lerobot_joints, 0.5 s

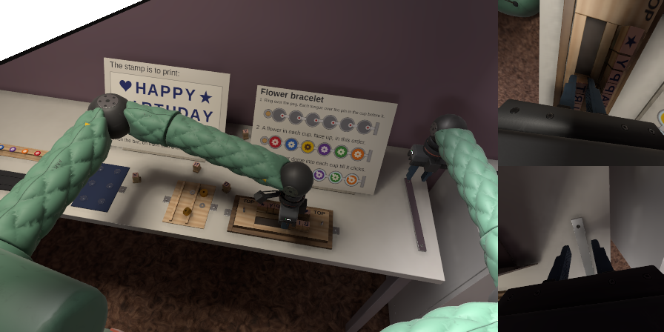R joints 98 65 -104 76 95 -84 3, 841 -666 866, 0 0 -100, 12 -99 0, 36. L joints 91 1 -96 99 -90 84 12, 586 -287 839, 0 1 -100, 100 7 0, 17. Torso joints 547. Camera 58 -281 1724, 62 13 -78, 24 -97 3
{"right_j1.pos": 98.4, "right_j2.pos": 64.6, "right_j3.pos": -103.7, "right_j4.pos": 75.7, "right_j5.pos": 94.8, "right_j6.pos": -84.3, "right_j7.pos": 3.5, "right_grip.pos": 33, "left_j1.pos": 91.4, "left_j2.pos": 0.8, "left_j3.pos": -95.8, "left_j4.pos": 99.2, "left_j5.pos": -89.9, "left_j6.pos": 84.5, "left_j7.pos": 12.1, "left_grip.pos": 15, "t1.pos": 546.9}

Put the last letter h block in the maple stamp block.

{"right_j1.pos": 98.4, "right_j2.pos": 64.6, "right_j3.pos": -103.7, "right_j4.pos": 75.8, "right_j5.pos": 94.7, "right_j6.pos": -84.3, "right_j7.pos": 3.5, "right_grip.pos": 33, "left_j1.pos": 91.8, "left_j2.pos": 0.8, "left_j3.pos": -95.4, "left_j4.pos": 99.3, "left_j5.pos": -89.5, "left_j6.pos": 84.8, "left_j7.pos": 12.1, "left_grip.pos": 33, "t1.pos": 546.9}
